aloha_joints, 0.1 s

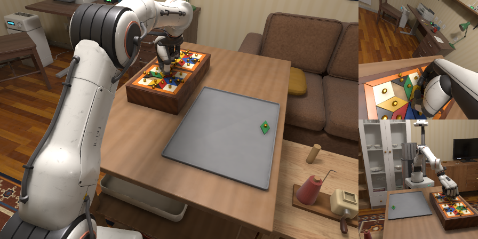R joints 10 40 65 9 56 -59, 816 -50 85, -6 -2 -100, 93 38 -6, 5, tips 24 48 154, 25 86 157, 9 61 104, -14 58 93, -30 56 84. Torso joints 342. Base. Camera -87 -218 578, 77 8 -63, 13 -99 3
[0.174, 0.697, 1.137, 0.150, 0.978, -1.022, 0.03, 0.024, 0.048, 0.154, 0.025, 0.086, 0.157, 0.009, 0.061, 0.104, -0.014, 0.058, 0.093, -0.030, 0.056, 0.084, 0.342, 0.000, 0.000, 0.000]

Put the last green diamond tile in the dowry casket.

[0.175, 0.696, 1.137, 0.149, 0.980, -1.023, 0.04, 0.024, 0.048, 0.154, 0.025, 0.086, 0.157, 0.009, 0.061, 0.105, -0.014, 0.058, 0.094, -0.030, 0.056, 0.084, 0.342, 0.000, 0.000, 0.000]
